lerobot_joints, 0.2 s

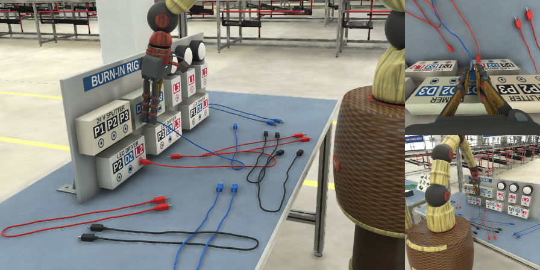R joints 4 28 25 81 -7 35 23, 723 -63 173, 19 -8 -98, 38 92 0, 14. Torso joints 274. Camera 572 1161 558, 0 -94 -35, -100 1 -4
{"j1.pos": 3.9, "j2.pos": 28.3, "j3.pos": 24.8, "j4.pos": 80.7, "j5.pos": -6.5, "j6.pos": 34.9, "j7.pos": 23.5, "grip.pos": 10, "t1.pos": 273.7}

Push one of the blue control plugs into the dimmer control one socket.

{"j1.pos": 4.1, "j2.pos": 29.3, "j3.pos": 24.4, "j4.pos": 79.4, "j5.pos": -6.8, "j6.pos": 34.9, "j7.pos": 23.4, "grip.pos": 0, "t1.pos": 273.7}
